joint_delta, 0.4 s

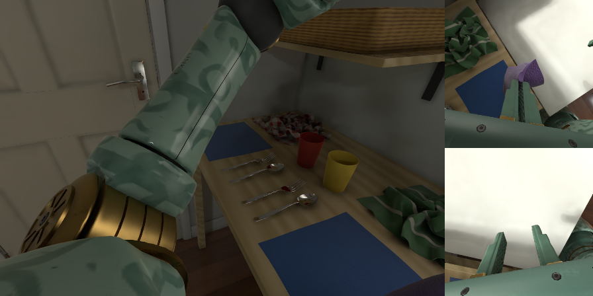R joints 133 53 -100 122 -107 112 92, 450 -215 199, -1 -1 -100, -87 -50 1, 39. L joints 146 33 -86 102 148 -106 63, 494 79 391, 32 -24 -91, -70 -72 -5, 4. Torso joints 170. Base. Head 69 31. Camera 180 85 483, 31 79 -52, 93 -36 0

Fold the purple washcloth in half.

R500498501500500500502500 L500503500502501500500502 B501391500
